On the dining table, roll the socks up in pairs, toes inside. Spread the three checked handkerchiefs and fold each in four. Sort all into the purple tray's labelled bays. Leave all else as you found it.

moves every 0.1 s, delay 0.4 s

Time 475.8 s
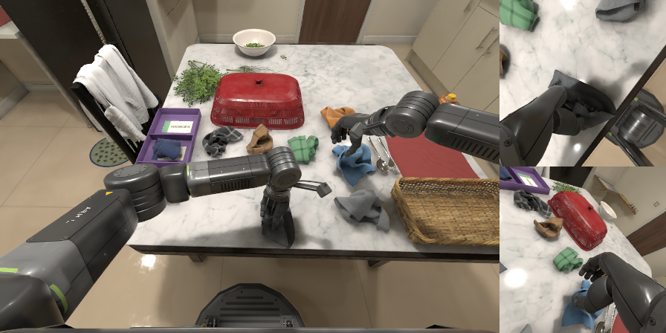C553 R566619360500600500466500594039t515520624i521574625m504574625r488575622l472577609e623554278 L515650312476576440471436429003t516453622i521436625m504434624r487438621l472436609e442592306 E500552

L501501502511500495500t501485493m500501499
L501500501512500495500t501488495i500513496m500501500e491499500
L500501501514500494500t500492497i499511497m501500500
L500501499517500493500t500494497i499510497m501500500
L498501498518500493500t500499499i499508498m500501500
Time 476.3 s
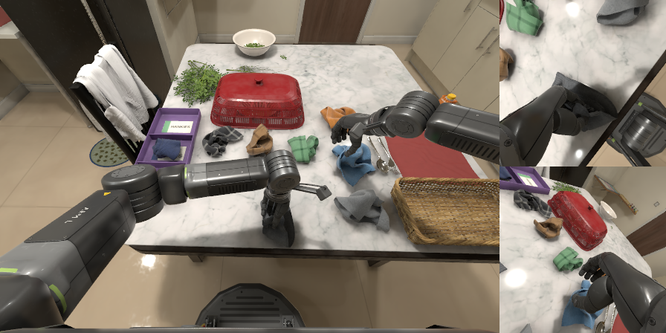C553 R566619360500600500466500594039t515520624i521574625m504574625r488575622l472577609e623554278 L516651313478582447469442424003t516453622i521436626m504434624r487438621l472436609e440593306 E500552

L499500498518500493500t499509501i499504499m499503500r500499500l501498500
L499500499514500495500t499515503i500500499m499503501r500497500l501497500
L499499499510500496500t499514502i500498500m500502501l500497500
L499499500507500497500t499512501i500495500m500499500r500496500l500497500
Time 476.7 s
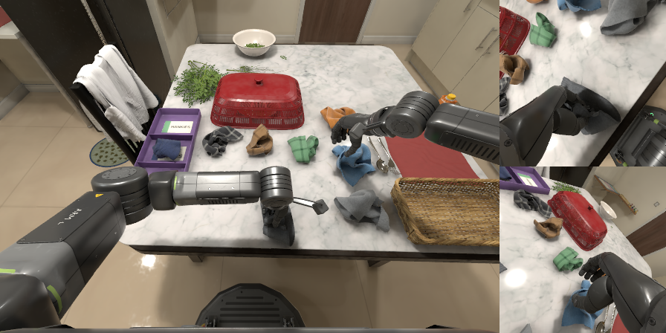C553 R566619360500600500466500594039t515520624i521574625m504574625r488575622l472577609e623554278 L516652314487594469464466413005t516455622i521436626m505433624r487438621l472436609e434594305 E500552

L500499500507500497500t500505500i500498500m500499500r500498500
L500499500507500497500t500504500i500497500m500497500r500497500l500497500
L499499500507500497500i500497500r500497500l500497500e497501499
L499498500509500496500t500503500i500496500m500497500r500496500l500496500
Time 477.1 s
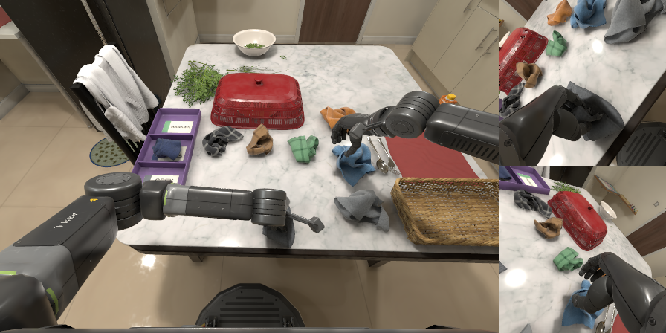C553 R566619360500600500466500594039t515520624i521574625m504574625r488575622l472577609e623554278 L517652315493598483463482409018t515469624i521436625m504435625r487436621l473433609e431595303 E500552

L499497499511500496500
L499497498512500495500t500503500i500497500m500497500r500497500l500497500
L499497498511500495500t500503500m500497500
L499497499511500495500t500503500i500497500m500497500r500497500l500497500
